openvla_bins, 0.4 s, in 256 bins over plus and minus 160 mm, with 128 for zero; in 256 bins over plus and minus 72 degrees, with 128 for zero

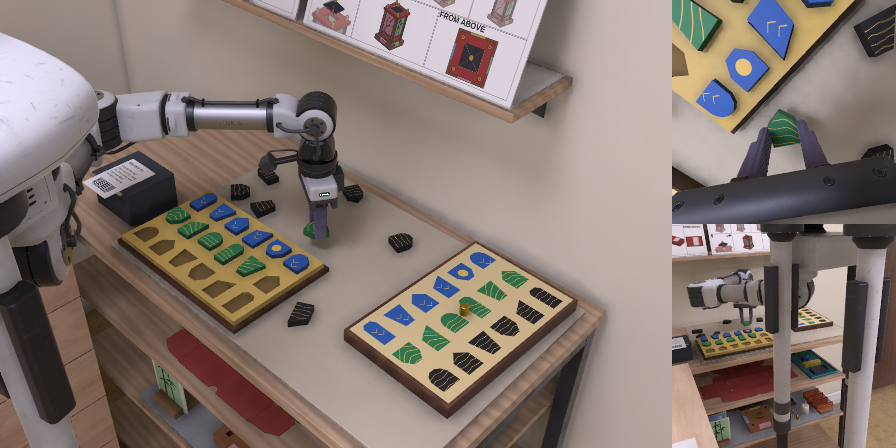R -33 1 1420, 0 79 61, -23 -60 77, 33. Base. Camera 1722, 1 -79 -61

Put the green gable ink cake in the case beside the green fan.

110 140 102 128 184 170 62 128 128 128
